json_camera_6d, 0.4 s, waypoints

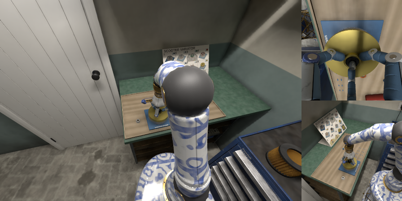R 50 71 718, 0 69 73, 29 -70 66, 36, tips 0 -25 132, 23 13 133, -23 13 132. Base. Head -8 47. Camera 645, 0 -69 -73
{"arm": {"position": [0.050, 0.071, 0.718], "rotation": [-0.958, -0.205, 0.199, 0.286, -0.697, 0.658], "gripper": 0.036, "thumb": [0.000, -0.025, 0.132], "index": [0.023, 0.013, 0.133], "middle": [-0.023, 0.013, 0.132]}, "base": [0.000, 0.000, 0.000], "head": [-0.143, 0.814]}

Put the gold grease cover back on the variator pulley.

{"arm": {"position": [0.050, 0.071, 0.719], "rotation": [-0.958, -0.205, 0.198, 0.285, -0.696, 0.659], "gripper": 0.048, "thumb": [0.000, -0.032, 0.132], "index": [0.028, 0.016, 0.133], "middle": [-0.026, 0.016, 0.132]}, "base": [0.000, 0.000, 0.000], "head": [-0.144, 0.814]}
